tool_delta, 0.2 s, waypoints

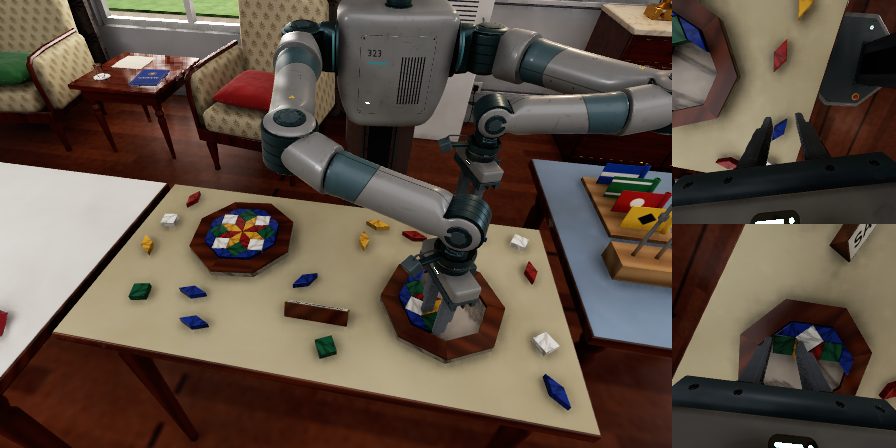R 200 652 426, 0 100 0, -26 0 97, 41. L 318 615 704, 0 100 0, -20 0 98, 40. Base. Camera 695, 0 68 73, 100 -1 0

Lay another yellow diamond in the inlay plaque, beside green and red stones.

R500501500500500500508 L500500500 B500500500
